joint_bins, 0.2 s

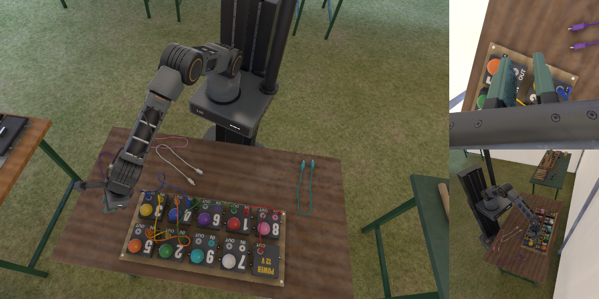R joints 1 50 72 -32 38 62, 701 -72 231, 38 -34 -86, -66 -76 0, 23. Torso joints 563. Base. Camera 817 370 1058, -49 -22 -84, -46 89 3

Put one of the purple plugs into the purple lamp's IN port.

128 127 129 127 128 129 62 128 149 127 112
